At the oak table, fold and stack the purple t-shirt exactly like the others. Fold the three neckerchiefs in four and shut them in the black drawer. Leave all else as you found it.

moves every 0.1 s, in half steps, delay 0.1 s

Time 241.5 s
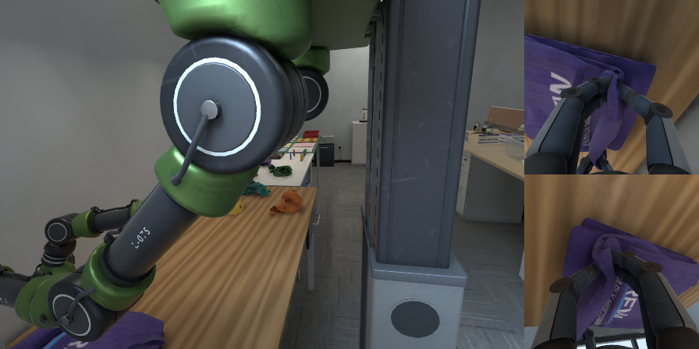C515 R363632422519598495596482522003t500485645i512505647m488505647e455556431 L351633373519598495403520513003t500515645i512494647m488495647e441566346

Rt500481501i500522500m500527500 L502494501501498506500t500520500i500474499m500473500
R502494501500502507500t500479501i500524500m500525500 L500494500503498507500t500521501i500475500m500476500
R502494501500502507500t500489500i500517500m500514500 L500494500502498508500t500511500i500487500m500487500
R502496501502500508500t500497500i500509500m500505500 L500496500t500503500
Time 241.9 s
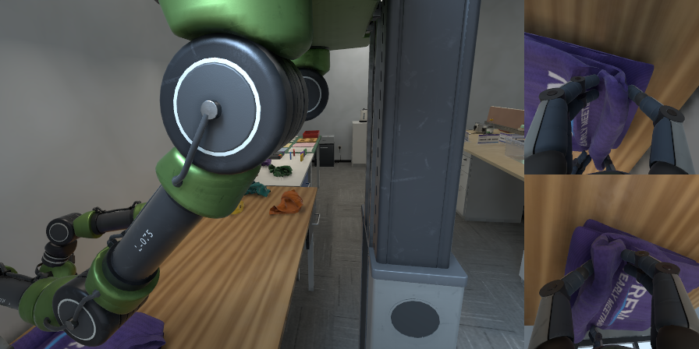C515 R363632422516599496597485521046t500466646i512528647m488531647e457559431 L351632373515599497402516512048t500534645i512468647m488469647e442568346

R500494500503500507500i500503500 L502496501500500507500m500499500
R500494500503500507500 L502496501500500507500
R499496502502500508500 L499496502502498508500
R491496504503500511500 L489494503503498511500
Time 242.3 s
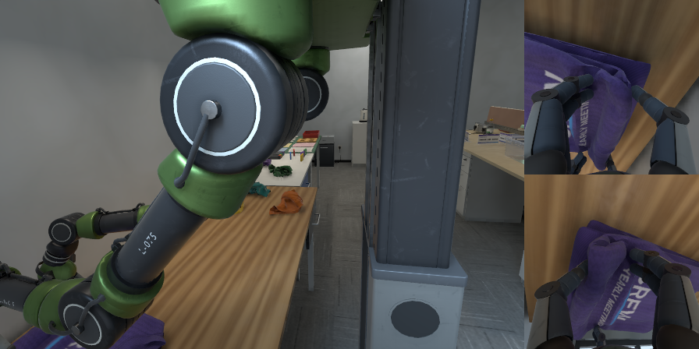C515 R363632422512599498597489521051t500465646i512533647m488533647e460561431 L350632373511599497401512512051t500535645i512467646m488467647e444570345

R481496507502500515500 L481496504505498515500
R474496507504500519500 L475496506504500519500
R473498509504500519500 L472498506506498520500
R471498508506500520500 L471498508506498520500
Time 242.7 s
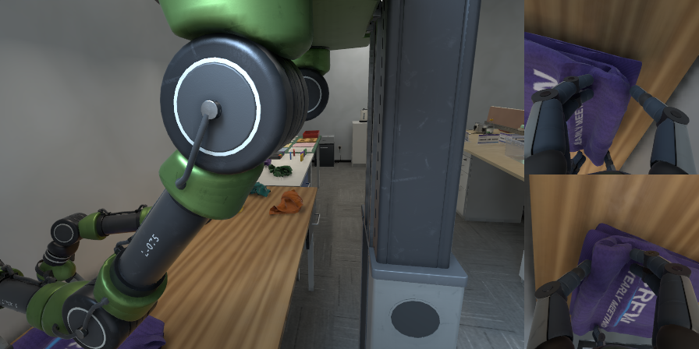C515 R359631424503600499598497521051t500465646i512533647m488533647e461563431 L347631374503600500401503511051t500535645i512467646m488467647e445571345

R471498508504500519500 L471498508504498519500
R472498506505500522500 L471498508503498521500
R474494507504500519500 L474494507503498521500i500501500
R485480505503498514500 L482480506i500501500
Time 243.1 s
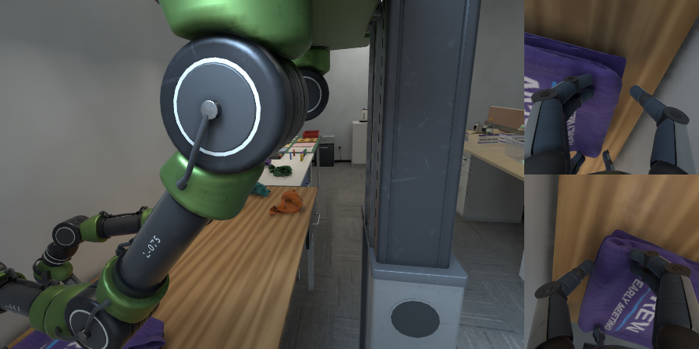C515 R353631425491600503597508521051t500465646i512533647m488533647e461563431 L341631375491600502401491509051t500535645i512466647m488467647e446571345

R494460501 L494460501
R504446500501496503500 L503446499
R507442500 L507442500502498501500
R509442501500496500500 L508442498
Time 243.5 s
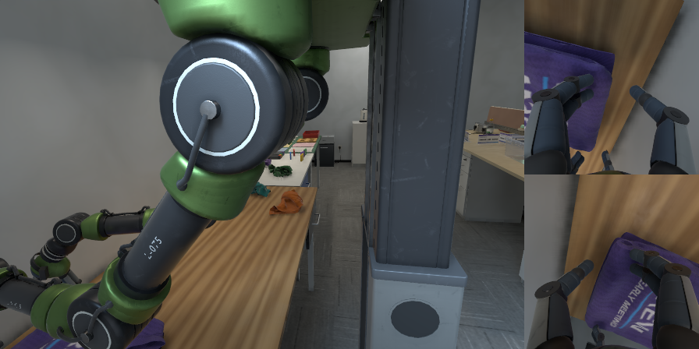C515 R352625425487599504597512522051t500465646i512533647m488533647e463565431 L339625375486599503401486509051t500535645i512467647m488467647e447572345

R512442500500496500500 L513442498500498500500
R533442497499494497500 L530442493499498497500
R557444495500494496500 L553444486499498494500
R577446494500492493500 L568446481498496492500
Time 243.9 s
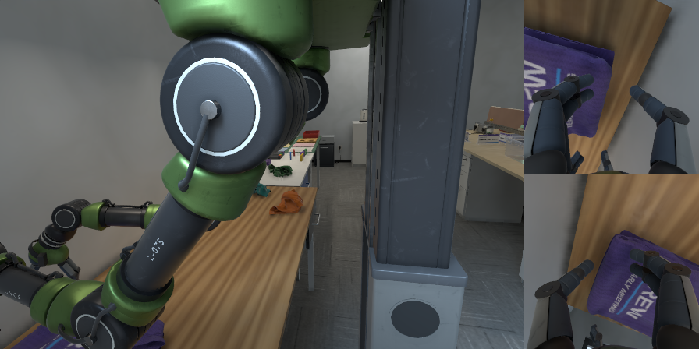C515 R355616425487599503596512525051t500465646i512533647m488533647e467568431 L342616375487599503401487507051t500535645i512467647m488467647e450574344

R586446494500492493500 L576448479498496492500
R587446493498492492500 L576446479498496492500
R586448494498492492500 L576448479498498492500
R584448493499492490500 L576448479498498492500
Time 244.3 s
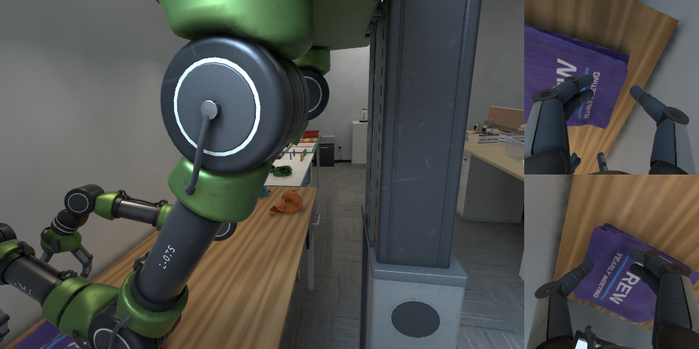C515 R369606424491600502595508529051t500465646i512533647m488533647e475575431 L355607371491600502401491505051t500535645i512467647m488467647e456579342

R584450493499492490500 L576448479498498492500
R584448493499492490500 L576448479498498492500
R586448494499492490500 L576448479498498492500
R586448494498492492500 L576448479498496492500
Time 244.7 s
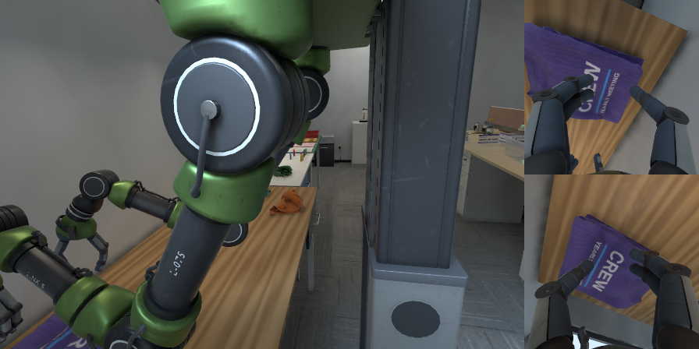C515 R383598423495600501594504534051t500465646i512533647m488533647e481579431 L367598367495600501400495504051t500535645i512467647m488467647e462582340

R581452494498492492500 L572450479498496492500
R557466495 L551464487
R529482499 L528482494499500494500
hold
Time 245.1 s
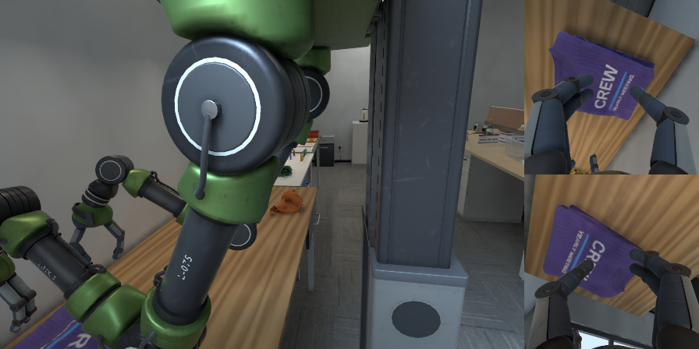C515 R395591422499600500593501537051t500465646i512533647m488533647e485581431 L378590364498600501400498503051t500535645i512467647m488467647e464583340

R502498501
hold
hold
B500499500
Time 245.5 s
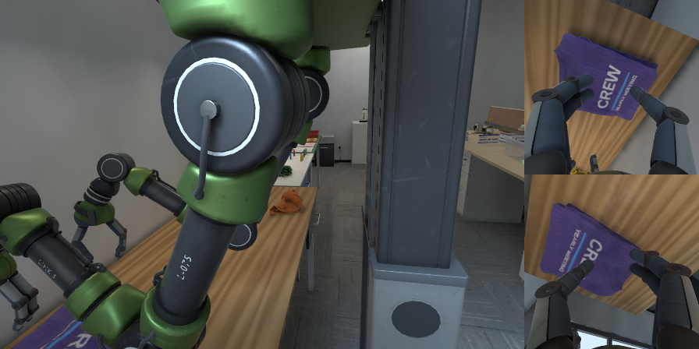C515 R395590422500600500593500538051t500465646i512533647m488533647e485581431 L378590364500600500400500503051t500535645i512467647m488467647e464583340

L503498499 B500495500
B501490500
B501485500
B501480500
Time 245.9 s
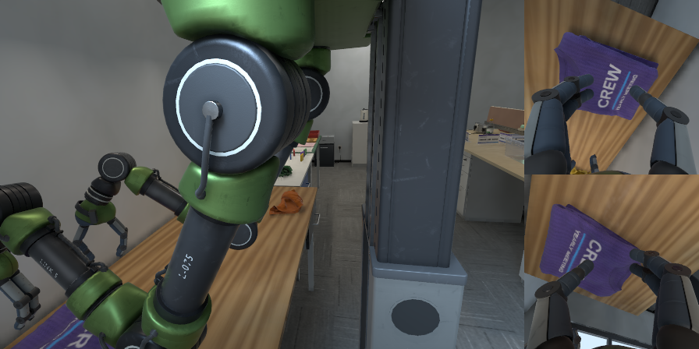C515 R396590424500600501593500538051t500465646i512533647m488533647e486581435 L379590366500600501400500503051t500535645i512467647m488467647e464583344

B501474500
B502469500
B502465500
B502461500
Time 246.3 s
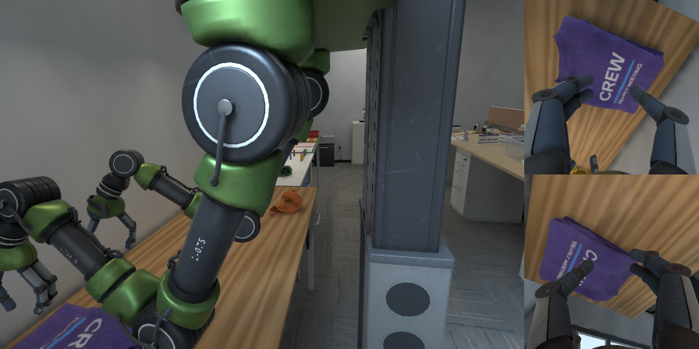C515 R398590436500600500593500538051t500465646i512533647m488533647e488581448 L381590378500600500400500503051t500535645i512467647m488467647e467583356

R502498501 L502498501 B502456500
B503452500
B503448500
B503445500
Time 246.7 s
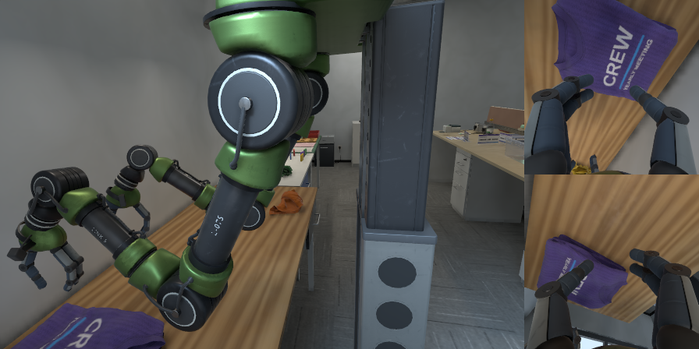C515 R402590455500600500593500538051t500465646i512533647m488533647e492581468 L385590397500600500400500503051t500535645i512467647m488467647e471583376

B503441500
B504438499
B504435499
B504433500
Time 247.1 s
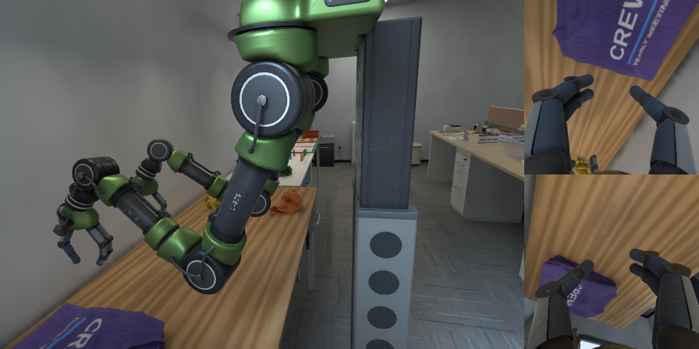C515 R407590481500600500593500537051t500465646i512533647m488533647e497581494 L390590423500600500400500503051t500535645i512467647m488467647e476583402

B504430500
B504428500
B504427500
B504426500
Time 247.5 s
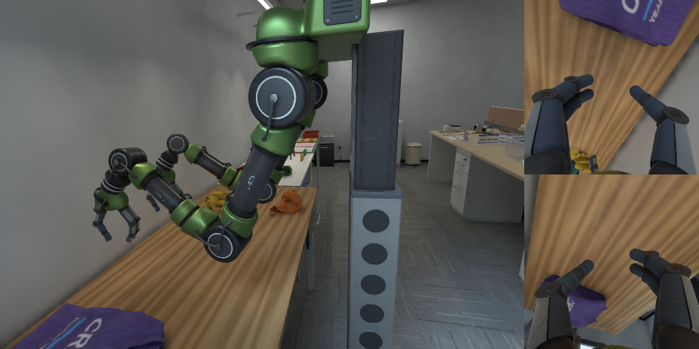C515 R412590511500600500593500537051t500465646i512533647m488533647e503581524 L396590453500600500400500503051t500535645i512467647m488467647e482583433

B504425500
B504425500
B504425500
B504426500
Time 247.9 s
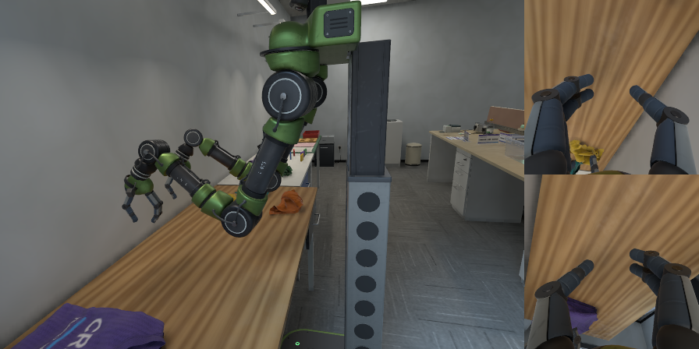C515 R419590543500600500593500537051t500465646i512533647m488533647e509581556 L402590485500600500400500503051t500535645i512467647m488467647e488583465

B504426500
B504427500
B504428500
B504430499
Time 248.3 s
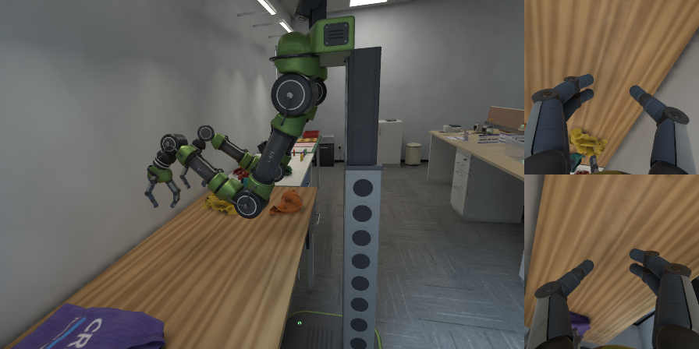C515 R425590574500600500593500537051t500465646i512533647m488533647e515581587 L408590516500600500400500503051t500535645i512467647m488467647e494583496

B504432499
B504435500
B503438500
B503441500
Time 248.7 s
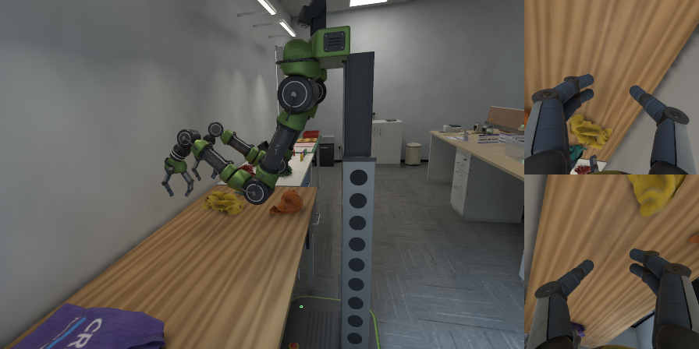C515 R430590603500600500593500537051t500465646i512533647m488533647e521581615 L414590545500600500400500503051t500535645i512467647m488467647e499583524

B503444500
B503448500
B503452500
B503456500
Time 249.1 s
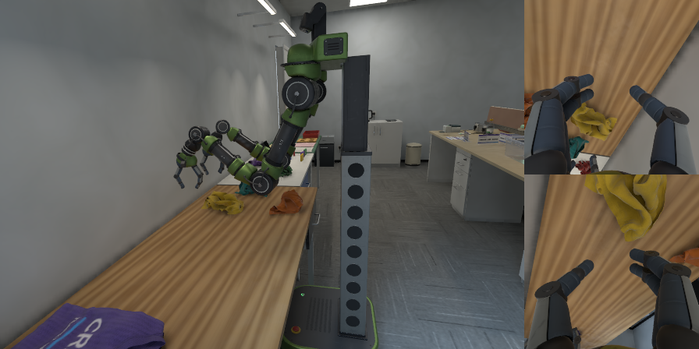C515 R435590626500600500593500537051t500465646i512533647m488533647e525581638 L418590569500600500400500503051t500535645i512467647m488467647e504583546

B502460500
B502464500
B502469500
B501474500
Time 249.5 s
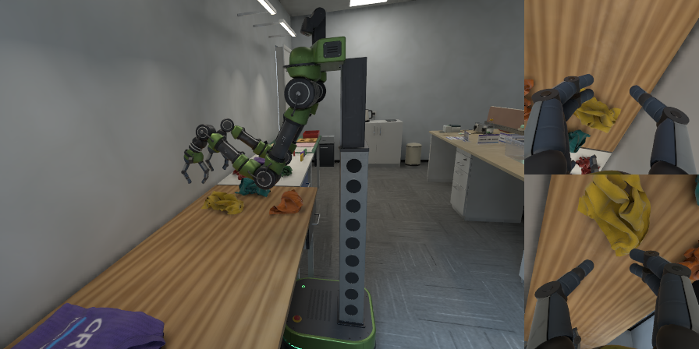C515 R438590643500600500593500537051t500465646i512533647m488533647e528581653 L421590585500600500400500503051t500535645i512467647m488467647e507583562

B501480500
B501485500
B501490500
B500494500
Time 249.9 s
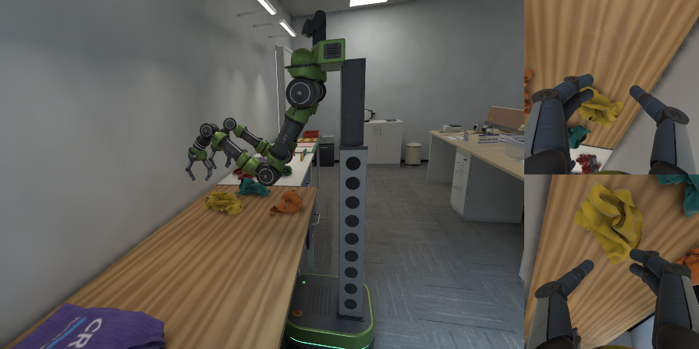C515 R440590651500600500593500537051t500465646i512533647m488533647e529581660 L423590593500600500400500503051t500535645i512467647m488467647e508583569

hold
hold
hold
R503504499 L503504499
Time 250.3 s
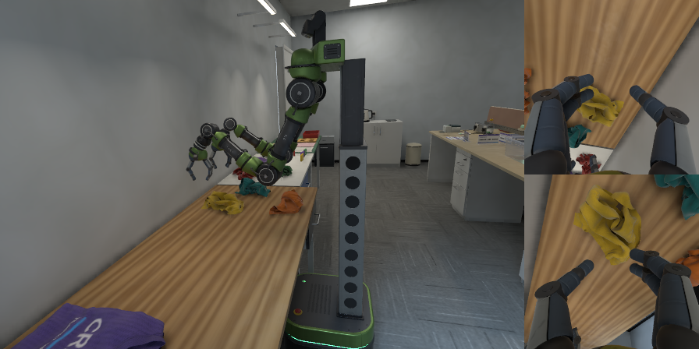C515 R440590651500600500593500537051t500465646i512533647m488533647e530581661 L423590594500600500400500503051t500535645i512467647m488467647e508583569

R502518501e497516501 L502518501e497516501
R502536501e497534501 L502536501e497534501
R502554501e500550500 L502554501e500550500
R502560501e502554501 L502560501e503554499
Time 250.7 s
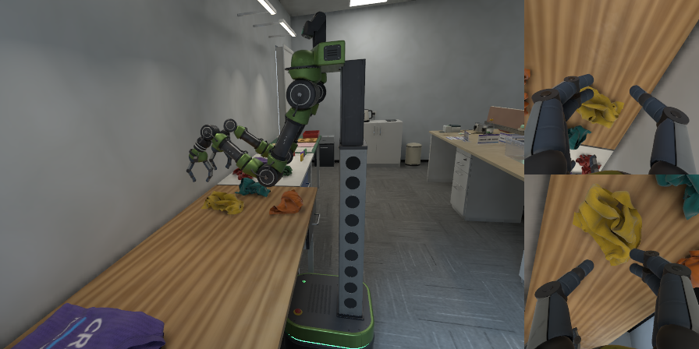C515 R440594651500600500593500537051t500465646i512533647m488533647e530586661 L423594594500600500400500503051t500535645i512467647m488467647e509588569

R503558499e502554501 L503558499e503554499
R503554499e500552500 L503552499e500552500
R503550499e497552501 L503548499e497550501
R503542499e493548500 L503540499e493548503
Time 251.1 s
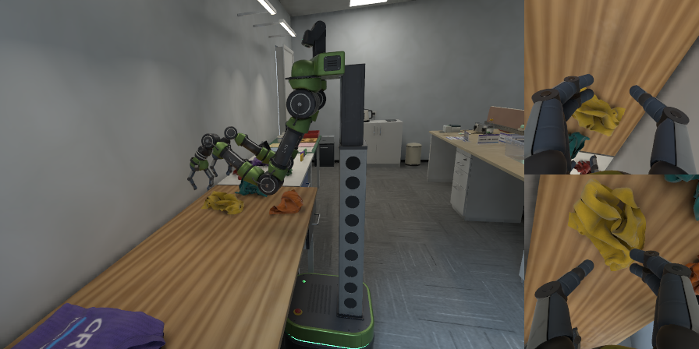C515 R440605651500600500593500537051t500465646i512533647m488533647e530595661 L423605594500600500400500503051t500535645i512467647m488467647e509597569

R502526501e491538499 L502526501e491538504
hold
hold
R503498499
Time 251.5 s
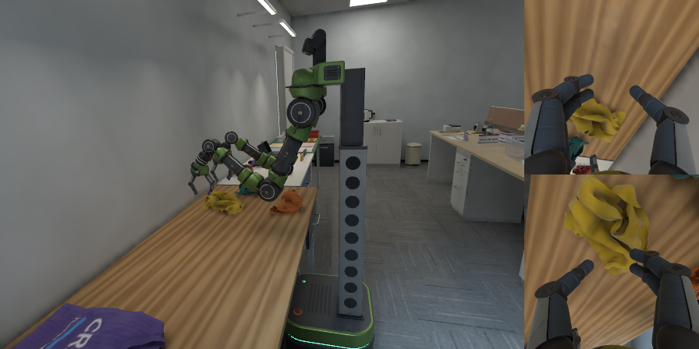C515 R440609651500600500593500537051t500465646i512533647m488533647e529600661 L423609594500600500400500503051t500535645i512467647m488467647e508602569

hold
L503500499
hold
R509500508 L499504509t500494500i500507500m500507500
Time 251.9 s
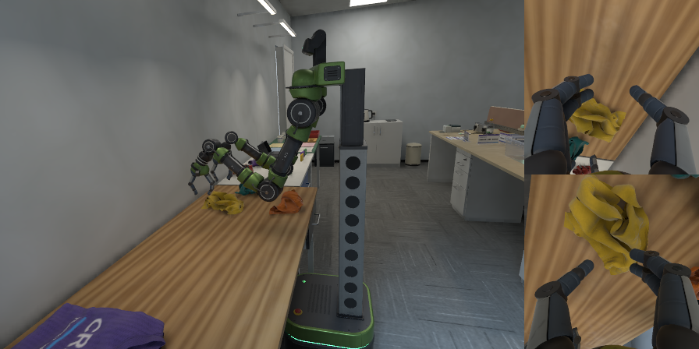C515 R440609651500600500593500537051t500465646i512533647m488533647e530600661 L423609594500600500400500503051t500535645i512467647m488467647e508602569

R529498525500502500500 L495512530t500488500i500512500m500512500
R551498543 L491520553500498500500t500494500i500504500m500504500
R563498553500504500500 L488524568t500492498i500506499m500506499
R567498558 L488526573t500496500i500504500m500504500
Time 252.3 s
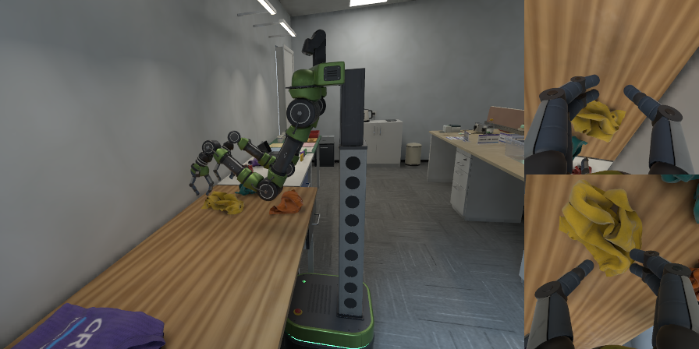C515 R446609657499600500593501536051t500465646i512533647m488533647e534602663 L422612601500600500400500503033t500525645i512475646m488475646e507601572

R567498558500504500500 L485528573t500493498i500507498m500507498
R567498558 L486528571500498500500t500501501i500501500m500501500
R567498556501504498500 L486528571t500497500i500502500m500503500
R567498556501504498500 L486528571t500501501i500499501m500499501
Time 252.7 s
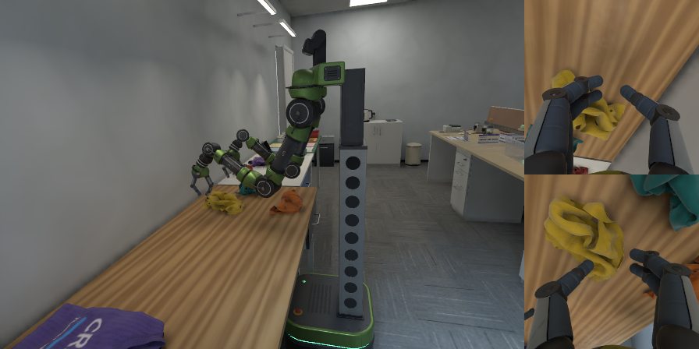C515 R458609667499600500594501534051t500465646i512533647m488533647e543606666 L419617613501600500400501502025t500522645i512479646m488479646e505599577

R567498556 L486528571501498503500t500497500i500502500m500502500
R566498557500504500500 L486528571t500502501i500499501m500499501
R566498557 L486528571502496501500
R567498558501504498500 L484528570m500499500
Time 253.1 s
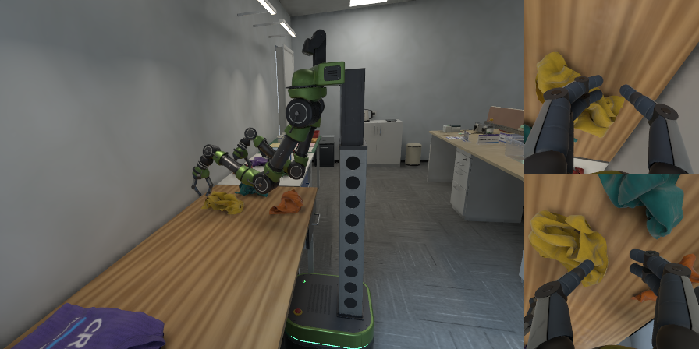C515 R469608677499600500595501532051t500465646i512533647m488533647e551608668 L416622626500600500400500500025t500522645i512479647m488479647e503596583

R567498556501504498500 L484528570
R567498556 L484526570500498500500
R567498556500504500500 L486526571
R567496556 L487528570
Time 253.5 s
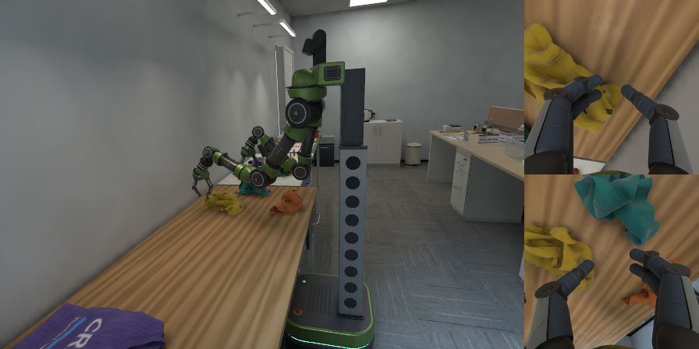C515 R480608687499600500595501530051t500465646i512533647m488533647e558609669 L413627638501600500400501499026t500522646i512479647m488479646e499591590

R567496556500504500500 L486528571501498503500
R558498548 L488524561
R538498530501502498500 L492514540
hold
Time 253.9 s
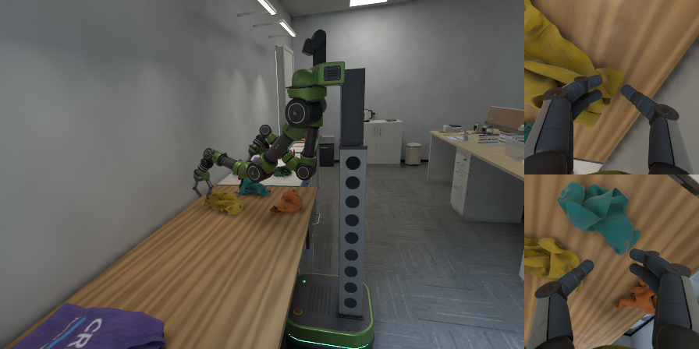C515 R490608695499600500596501528051t500465646i512533647m488533647e563610669 L411632649500600500400500498026t500522646i512479647m488479646e496585596

R506498501
hold
hold
hold
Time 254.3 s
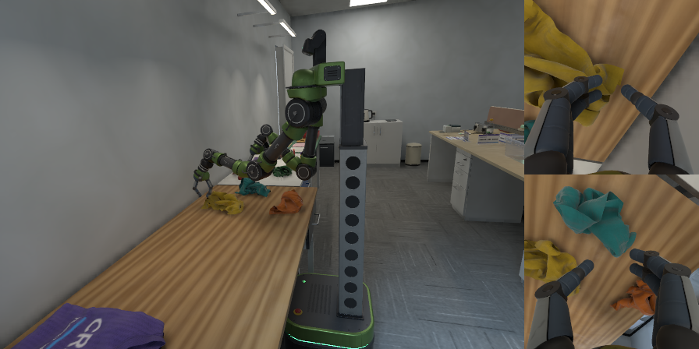C515 R490608696500600500596500528051t500465646i512533647m488533647e563610669 L411632650500600500400500498026t500522646i512479647m488479646e496585596

hold
hold
R499498497
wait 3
L503514499
L503530499
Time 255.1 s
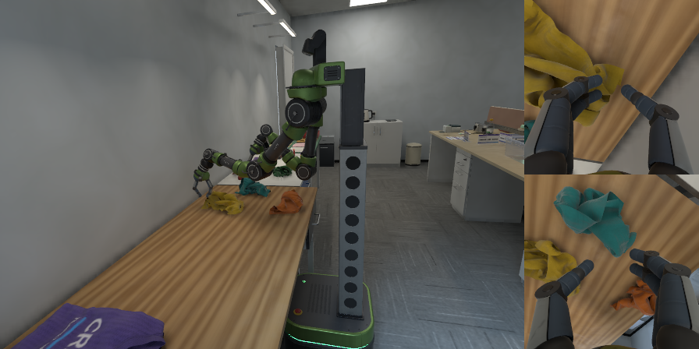C515 R490608696500600500596500528051t500465646i512533647m488533647e563610669 L411632650500600500400500498026t500522646i512479647m488479646e496585596

L501542498
L501544498501500498500
L500544500
L500544500
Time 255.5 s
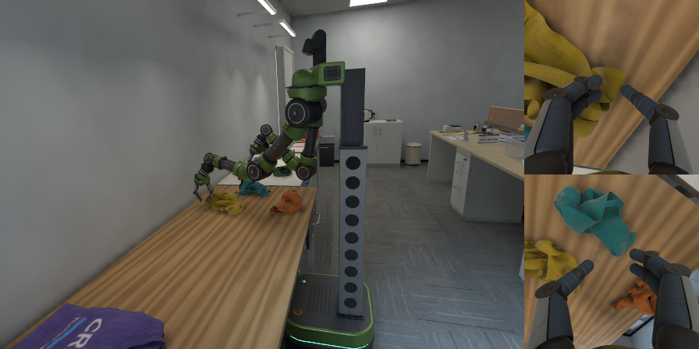C515 R490608696500600500596500528051t500465646i512533647m488533647e563610669 L411640650501600500400501498026t500522646i512479647m488479646e496585596

L500544500
L501542498
L501528498
hold
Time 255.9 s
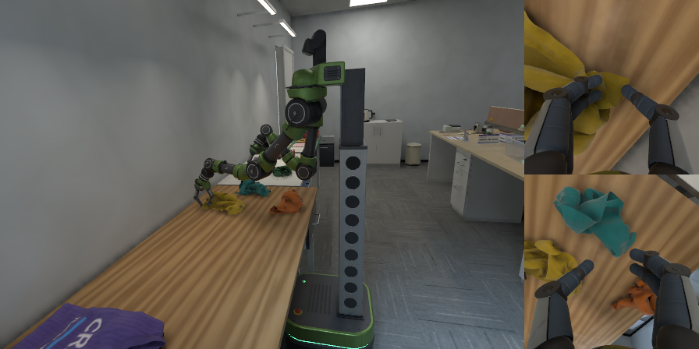C515 R490608696500600500596500528051t500465646i512533647m488533647e563610669 L411647650501600500400501498026t500522646i512479647m488479646e496585597

L501502498
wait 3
L501500498
L501502498m500499501
L501504498
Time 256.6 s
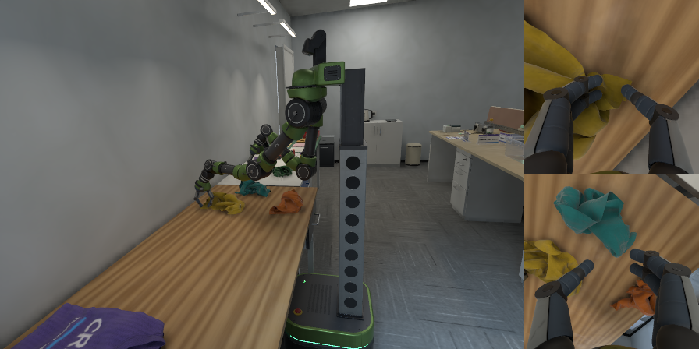C515 R490608696500600500596500528051t500465646i512533647m488533647e563610669 L411648650501600500400501498026t500522646i512479647m488479646e496585597

L502506497
L502506497
L502508497
hold
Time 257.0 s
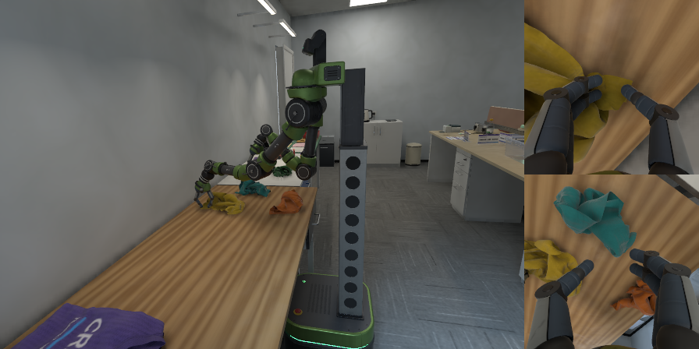C515 R490608696500600500596500528051t500465646i512533647m488533647e563610669 L411649650501600500400501498026t500522646i512479647m488479647e496585597

Lm500499500
hold
L501504498
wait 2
Lt500495500i500505500m500503501
Li500506500m500504501
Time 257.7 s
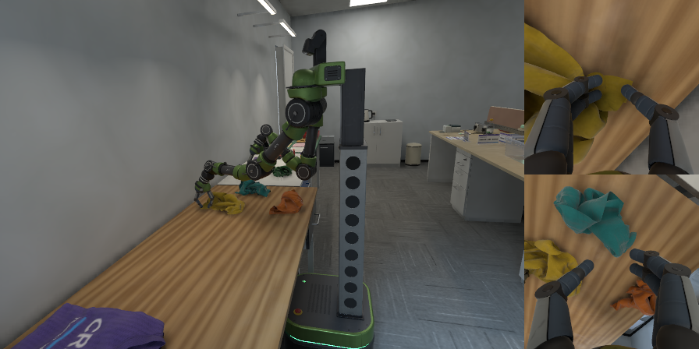C515 R490608696500600500596500528051t500465646i512533647m488533647e563610669 L411649650501600500400501498026t500522646i512479647m488479646e495584597

Lt500494500i500506500
L501506498t500494500i500506500m500505500
Lt500494500i500506500m500505500
L502504497t500494499i500506499m500505500
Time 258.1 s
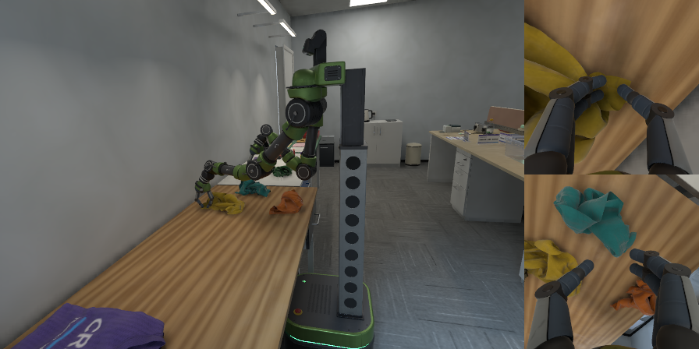C515 R490608696500600500596500528051t500465646i512533647m488533647e563610669 L411649650501600501400501498014t500515646i512486647m488483646e495584597

L502504497t500494499i500507499m500505500
Lt500494499i500507499m500505500
Lt500495500m500504500
Lt500495500i500504499m500505500
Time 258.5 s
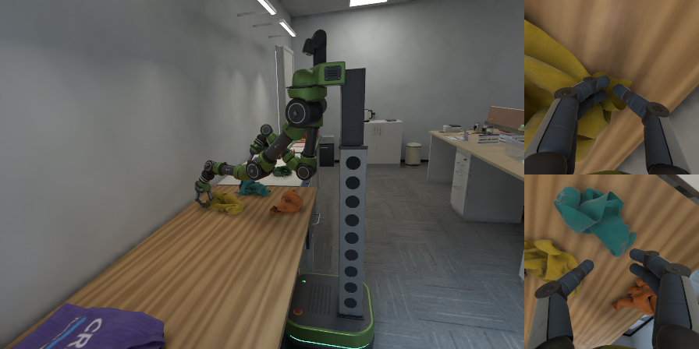C515 R490608696500600500596500528051t500465646i512533647m488533647e563610669 L411649650501600500400501498004t500510646i512490647m488488646e495584597

Lt500500499i500502499m500505500
Lt500500499m500505500
Lm500505500
Lm500505500
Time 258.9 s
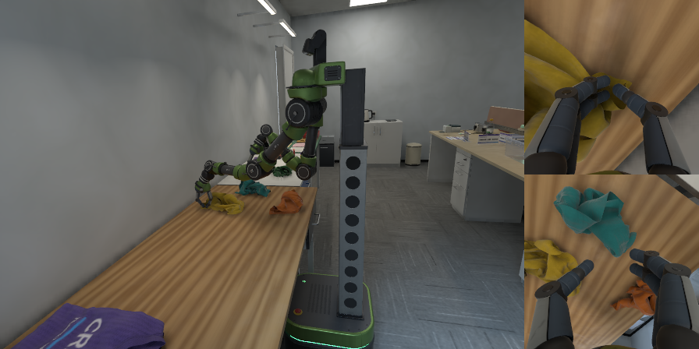C515 R490608696500600500596500528051t500465646i512533647m488533647e563610669 L411649650501600500400501498002t500511646i512490647m488492647e495584597

Lm500505500
Lm500501499
Lt500490496i500508497m500507497
Lt500482491i500515493m500513493
Lt500477488i500519491m500516492
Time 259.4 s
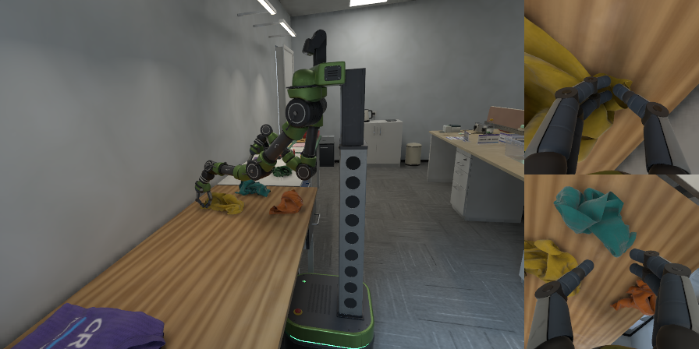C515 R490608696500600500596500528051t500465646i512533647m488533647e563610669 L411649650501600500400501498000t500507644i512492646m488497645e495584597

Lt500483490
hold
L502502497
L501504498m500513493
hold
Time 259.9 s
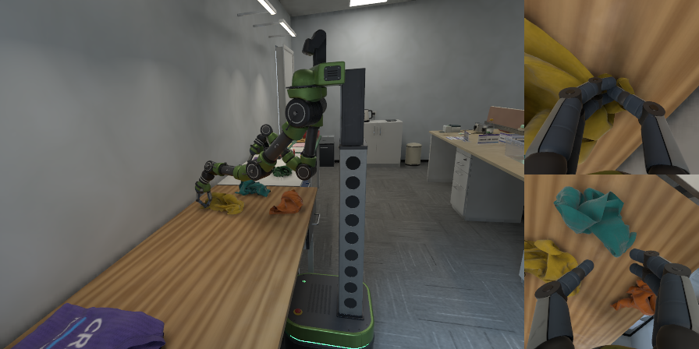C515 R490608696500600500596500528051t500465646i512533647m488533647e563610669 L411650650500600500400500498000t500502642i512497644m488499644e495584597

L501504498
hold
L502504497
hold
hold
L502506497
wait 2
L502490497
L501480494
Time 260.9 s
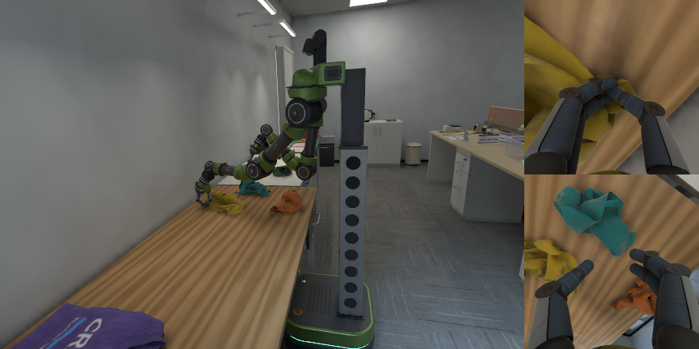C515 R490608696500600500596500528051t500465646i512533647m488533647e563610669 L411650650500600501400500498000t500502642i512498644m488499644e496585597

L501470494
L501464494499498502500
L503462492
L503458492
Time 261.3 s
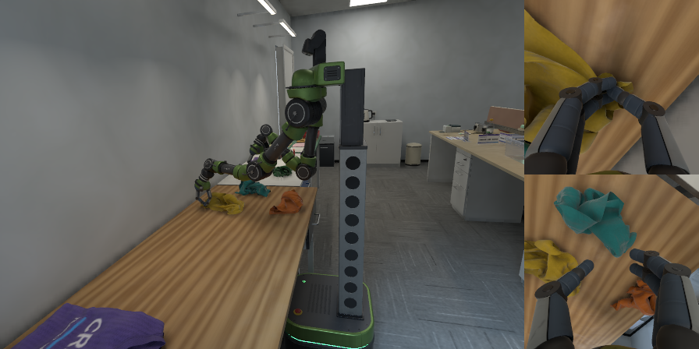C515 R490608696500600500596500528051t500465646i512533647m488533647e563610669 L411644649500600500400500497000t500502642i512498644m488499644e496586596

L506448490501500503500
L508438486501498506500
L512430484501498506500
L513426482501498506500
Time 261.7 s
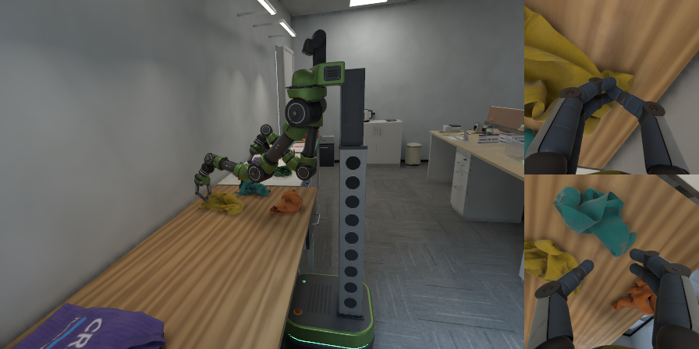C515 R490608696500600500596500528051t500465646i512533647m488533647e563610669 L412635647498600500400498496000t500502642i512498644m488499644e498588594

L515424483501498506500
L513426482500496507500t500488493i500510495m500511494
L514428481502496508500t500494497i500505498m500506498
L513430482t500501500i500500501m500501500
